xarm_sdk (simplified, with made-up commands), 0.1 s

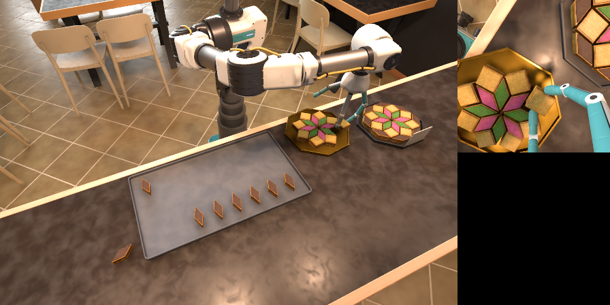R 491 195 54, 0 0 -100, 100 7 0, 113, tips 0 -138 177, 23 13 202, -22 12 202. Base. Camera 950 -452 721, -59 26 -77, 44 90 -4
arm.set_servo_cartesian([491.2, 195.0, 53.9, 179.8, -0.1, 93.7])
arm.set_gripper_position(551)
arm.move_thumb(0.0, -137.8, 177.3)
arm.move_index(22.6, 12.9, 202.0)
arm.move_middle(-22.4, 12.1, 202.1)
base.move(0.0, 0.0, 0.0)

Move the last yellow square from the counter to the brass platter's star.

arm.set_servo_cartesian([492.9, 194.4, 39.9, 179.8, -0.1, 93.7])
arm.set_gripper_position(538)
arm.move_thumb(0.0, -137.0, 177.7)
arm.move_index(20.4, 12.4, 201.6)
arm.move_middle(-20.2, 11.7, 201.8)
base.move(0.1, 0.1, 0.0)
